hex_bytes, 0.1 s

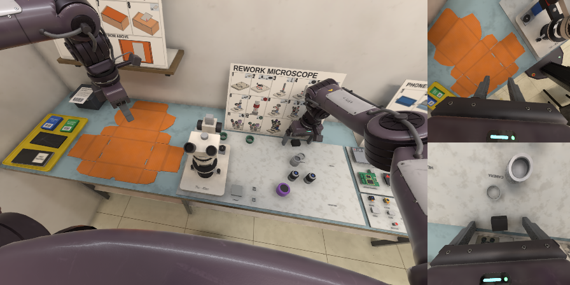R 371 648 454, 0 100 0, -100 0 -6, 105. L -276 407 397, 1 100 0, 58 0 -82, 40. Base. Camera 671, 0 82 57, 100 0 0

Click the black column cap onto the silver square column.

80C80D7FF8008008000C3800800800800800800A35800800800
